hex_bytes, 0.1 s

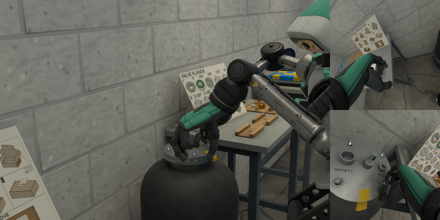R 161 543 1461, 1 100 0, -50 0 87, 15, tips 17 26 106, 17 68 108, 6 43 74, -10 39 64, -21 39 58. L 65 336 850, 1 100 1, 98 -1 -19, 44, tips 15 -17 125, 24 -76 125, 6 -77 125, -10 -40 66, -22 -39 60. Base. Camera 567, -1 26 97, 100 3 0

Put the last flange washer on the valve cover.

8008007A6800800800D7E8008008008008008008008008008008008008008008008008008008008008008A4800800800800800800800800800800800800800800800800800800
